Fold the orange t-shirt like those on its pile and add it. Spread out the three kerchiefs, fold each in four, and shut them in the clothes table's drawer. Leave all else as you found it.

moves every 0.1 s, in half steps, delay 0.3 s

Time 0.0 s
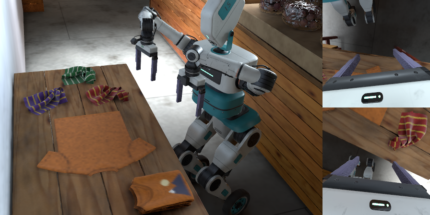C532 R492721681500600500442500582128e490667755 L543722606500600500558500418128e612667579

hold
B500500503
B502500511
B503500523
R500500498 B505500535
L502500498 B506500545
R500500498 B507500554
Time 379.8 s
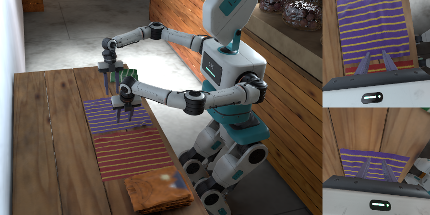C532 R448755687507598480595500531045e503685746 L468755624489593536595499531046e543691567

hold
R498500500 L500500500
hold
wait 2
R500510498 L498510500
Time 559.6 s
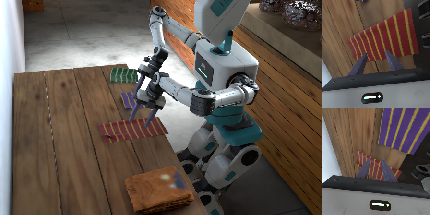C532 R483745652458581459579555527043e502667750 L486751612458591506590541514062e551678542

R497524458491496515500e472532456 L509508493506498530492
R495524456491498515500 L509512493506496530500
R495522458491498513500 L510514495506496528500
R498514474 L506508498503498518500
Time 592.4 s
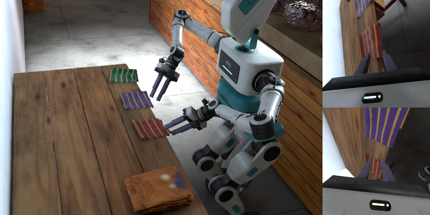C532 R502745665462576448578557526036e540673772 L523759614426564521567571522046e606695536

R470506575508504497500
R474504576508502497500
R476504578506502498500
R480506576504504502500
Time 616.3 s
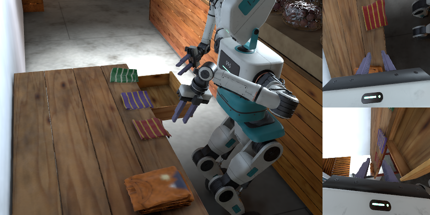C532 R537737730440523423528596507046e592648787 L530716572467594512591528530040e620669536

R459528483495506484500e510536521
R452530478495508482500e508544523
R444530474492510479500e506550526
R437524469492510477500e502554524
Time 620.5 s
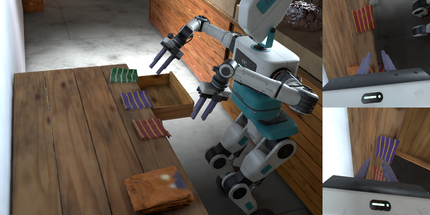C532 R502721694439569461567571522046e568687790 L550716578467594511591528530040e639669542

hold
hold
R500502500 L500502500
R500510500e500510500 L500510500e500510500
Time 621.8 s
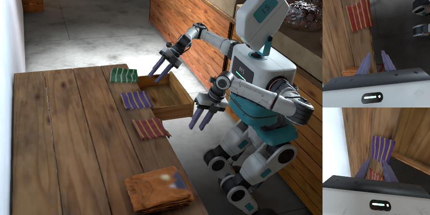C532 R501736694439569461567571522046e568701790 L549731578468594511591528530040e639683542

R500540500e500542500 L500540500e500540500
R500538500e500540500 L500538500e500540500
R500536500e500538500 L500536500e500538500
R500526500e498534498 L500526498e500534502
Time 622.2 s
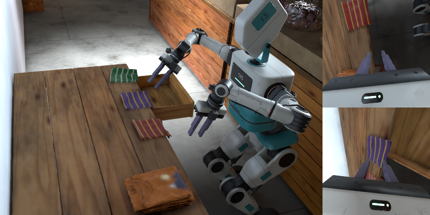C532 R501745694439569461567571522046e568710790 L549740578468594511591528530040e639692542

R500512500e498518496 L500512500
hold
hold
hold
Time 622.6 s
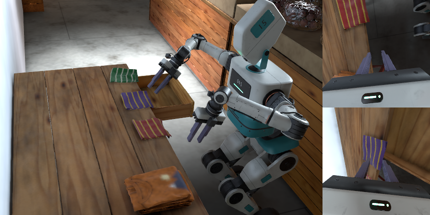C532 R501751694439569461567571522046e567717789 L549746578468594511591528530040e639699542

hold
R492514499
R486526497500500500497
R479528494
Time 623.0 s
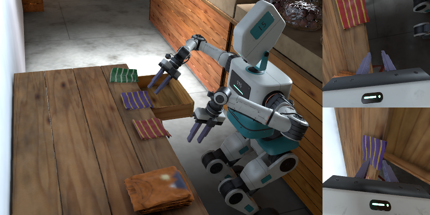C532 R501751694439569462567571522046e567717789 L549746578468594511591528530040e639698542

R479522494
R484526495
R486528495
R482530495
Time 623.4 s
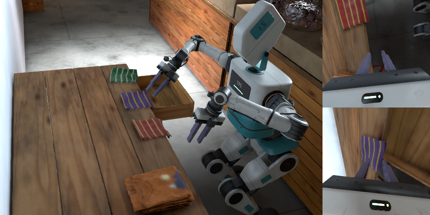C532 R498756693439570462567571522046e566718788 L549746578468594511591528530040e639698542

R479528494
R486526495
R494520496
R500518500
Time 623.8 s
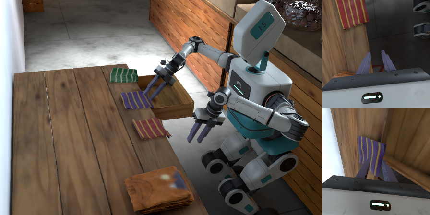C532 R494761692439570462567571522043e564719787 L549746578468594511591528530040e639698542

R500516500
R502508502
R508502501
R512502503
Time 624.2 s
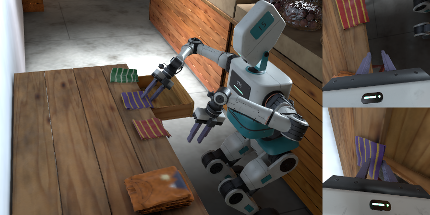C532 R492767691439570462567571522043e563721786 L549746578468594511591528530040e639698542

R512502505
R510502505
R508502503500500498491
R502496502
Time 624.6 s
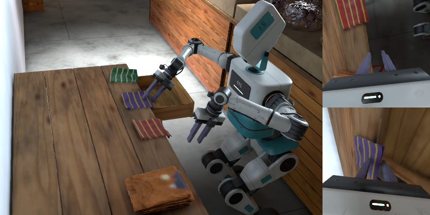C532 R494767692439569461567571522044e564721787 L549747578468594511591528530040e639698542

R498490498500500500480
R496490498
R494490496502500498490
R490486497
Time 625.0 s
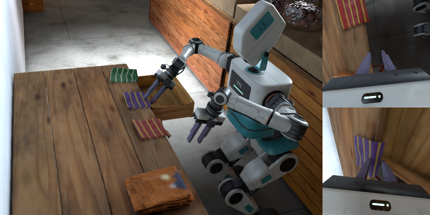C532 R495766692439569461567571522035e565721788 L549746578468594511591528530040e639698542

R490488497500500500493
R490486497498500500493
R484488497
R486490497
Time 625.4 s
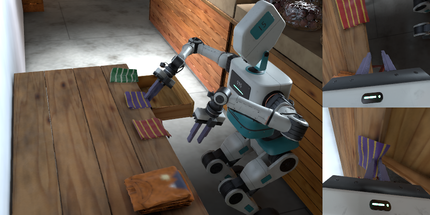C532 R494764692440570462567570522010e564720787 L549747578468594511591528530040e639698542

hold
hold
hold
hold
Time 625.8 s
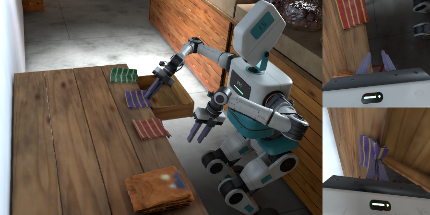C532 R494762691441571462569569522008e563720786 L549746578468594511591528530040e639698542

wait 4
R490490499499500510504
R494488500499500512500
R500486502
R504488504498500506517
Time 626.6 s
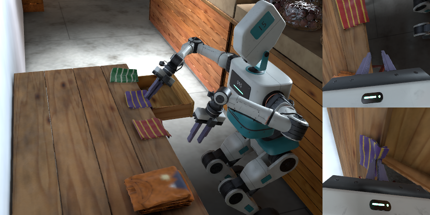C532 R494762691441571462569569522008e563720786 L549746578468594511591528530040e639698542

R514492505
R519492507500500502516
R521494506
R521498506500500500513
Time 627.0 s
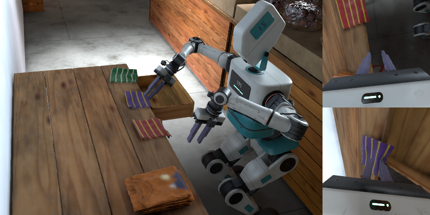C532 R495760692437568462565572522024e565720788 L549747578468594511591528530040e639698542

R519504507
R514508505
R508506501
hold
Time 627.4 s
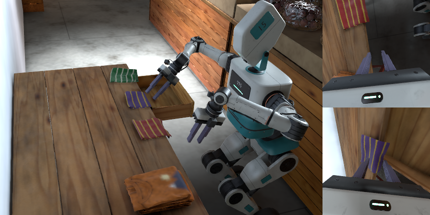C532 R500759694437568462565573522053e568720790 L549747578468594511591528530040e639698542

hold
R492510503500498496510
R482518505500498494514
R480524502
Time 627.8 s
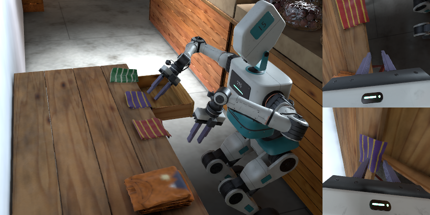C532 R501760694437568462565573522053e568720791 L549747578468594511591528530040e639698542

R484528497502500498500
R488526497
R492522497e496500496
R496516498e498498498
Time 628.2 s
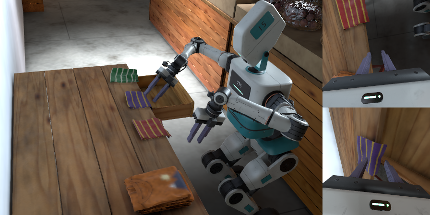C532 R498764694440570461567571522067e568721790 L549747578468594511591528530040e639698542

R498512498
R496508498
R492502499
R488502497
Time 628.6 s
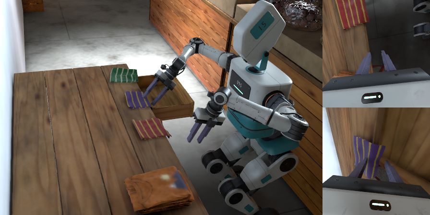C532 R496769694440570462567570523067e566722789 L549747578468594511591528530040e639698542

R484502495
R483502493
R484502495
R488502497
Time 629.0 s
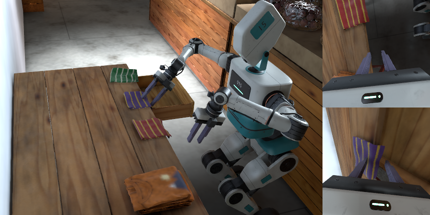C532 R494769693440570462567571523067e565722788 L549747578468594511591528530040e639698542

R494502498
R498502498
hold
hold
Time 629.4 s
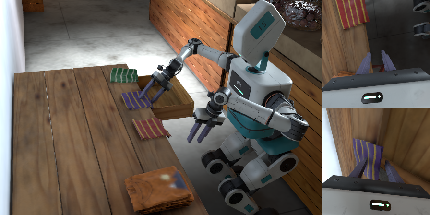C532 R491769692440570462567571523067e564722786 L549747578468594511591528530040e639698542

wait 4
R498496498
R498490494498502498496
R494486494
R494488496500500500486
R498490500
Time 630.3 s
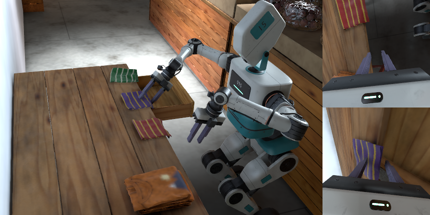C532 R491769692440570462567570522067e563722786 L549747578468594511591528530040e639698542

R504490502500500500476
R508488503
R510488503500500502490
R510488503500500502488
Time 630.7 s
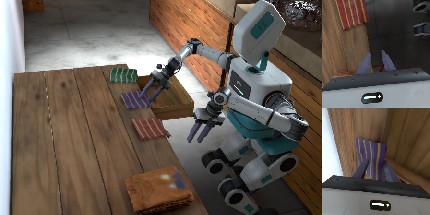C532 R490766691440570462568570522053e562721785 L549747578468594511591528530040e639698542

R508488503500500500490
R506490502500500498490
R504490502500500500490
R504492500500500500490
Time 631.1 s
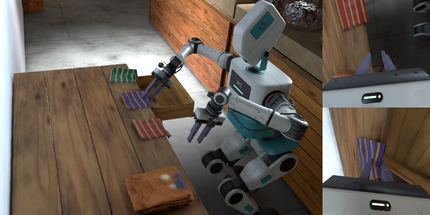C532 R492764692439569462567571522022e564720787 L549747578468594511591528530040e639698542

R502494500500500500494
R500496500500500500495
hold
hold
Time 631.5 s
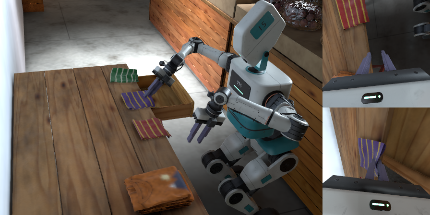C532 R493762692439570462567571522003e564720787 L549747578468594511591528530040e639698542

hold
hold
hold
hold
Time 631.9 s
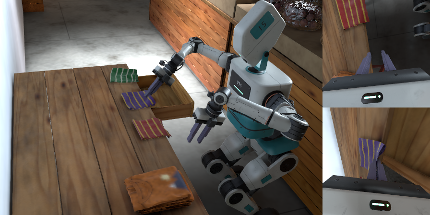C532 R493761692439570462567571522003e564720787 L549747578468594511591528530040e639698542

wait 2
R502492500502500498500
R502482500502500496500
R502476500502500496500
R502474500502500496500
R504470500502498496500
R504468502502500496500
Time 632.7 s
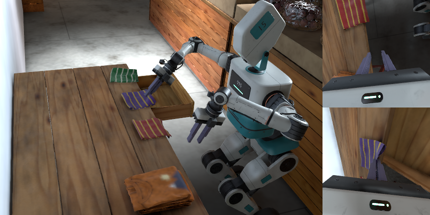C532 R493759693441571462569569522003e563719786 L549747578468594511591528530040e639698542

R506466504502500494500e498476494
R508460503503500492500e495474492
R510456505503502490500
R513454507503502490500
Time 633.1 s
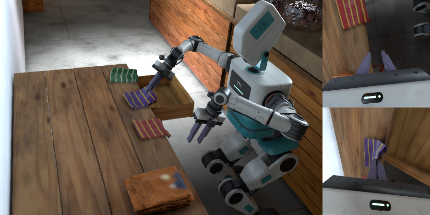C532 R494752693443574463571566523003e563715785 L549747578468594511591528530040e639698542

R515456511503502492500
R515460511503502492500
R517466515503502490500
R518472519503502490500
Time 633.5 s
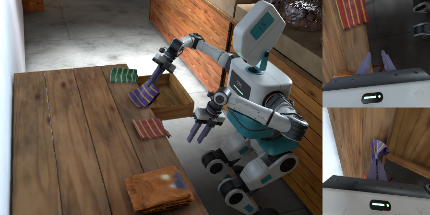C532 R497742694448578465576561524003e561711783 L549747578468594511591528530040e639699542

R520478526501504492500
R521482534501504492500
R517486539503504492500
R515494537
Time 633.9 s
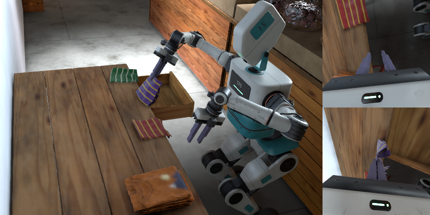C532 R501736698453583468580555524003e562708783 L549747578468594511591528530040e639699542

R511506537
R507514540500502502500
R503522536
R502528530500502502500
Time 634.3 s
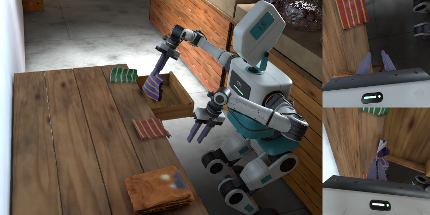C532 R504733706456585470583551523003e566709787 L549747578468594511591528530040e639699542

R500532522498502504500
R497530512498502504500
R496532506498500504500
R496536504498500504500
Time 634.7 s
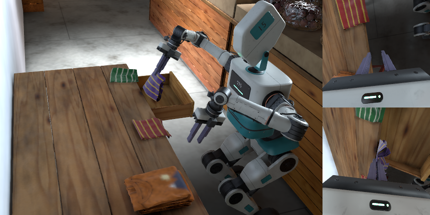C532 R505738713454584470582553522003e572714793 L549747578468594511591528530040e639699542

R498540504498500504500
R498540502500500504500
R498544502500500504500
R498544500498500504500
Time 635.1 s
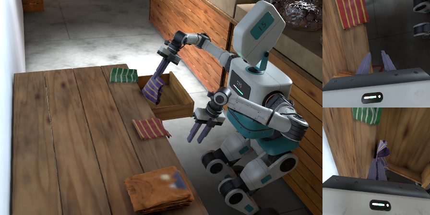C532 R504746715451582469581556520003e576717795 L549747578468594511591528530040e639699542

R498526500498500504500
R500508500
hold
hold
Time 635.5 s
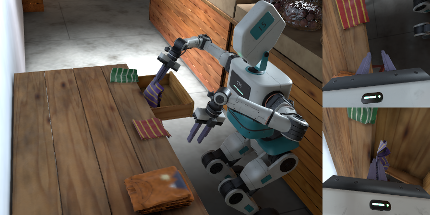C532 R504755715449580469579558520003e579719797 L549747578468594511591528530040e639699542

hold
hold
hold
hold
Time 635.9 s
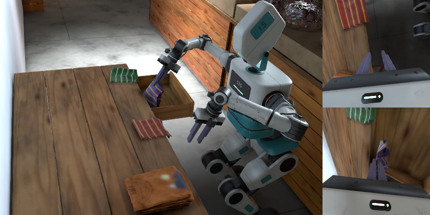C532 R504756715448580469578559520003e579719797 L549747578468594511591528530040e639699542

hold
hold
hold
R500502500
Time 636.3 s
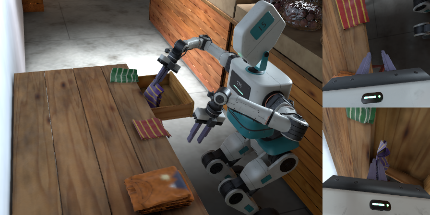C532 R504755715448580469578559520003e579719797 L549747578468594511591528530040e639699542

R496512496498500504500
R490524495498500506500
R492528495499500508500
R496528496497500508500
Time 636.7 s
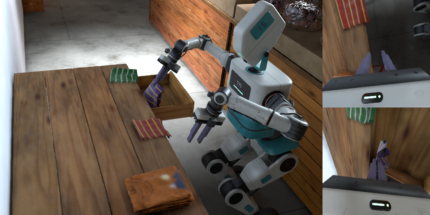C532 R504756715448579469578559520003e579720798 L549747578468594511591528530040e639699542

R500526500496502506500
R504526502498500506500
R510526501498500506500
R516526501498500504500
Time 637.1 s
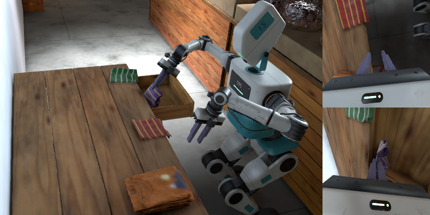C532 R502762714443576467575564519003e581721799 L549747578468594511591528530040e639699542

R516524503
R518524503500500502500
R518524505500500504500
R518524505
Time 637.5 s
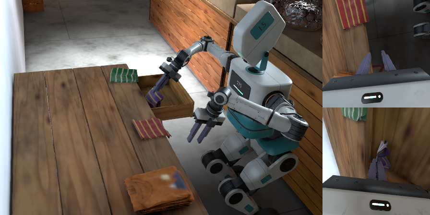C532 R504767714441573467572567518003e584722800 L549747578468594511591528530040e639699542

R518522505498500502500
R520522504
R521522506500500502500
R520522504500500502500
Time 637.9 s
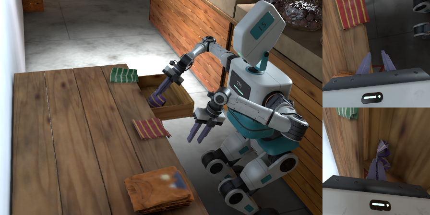C532 R509773715439572467571568518003e589723802 L549747578468594511591528530040e639699542

R520522504
R520520504498500502500
R520522504
R520518504
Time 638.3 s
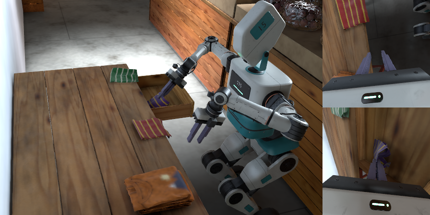C532 R512777716438571467570569518003e593723803 L549747578468594511591528530040e639699542

R512512503500500500500
hold
hold
hold
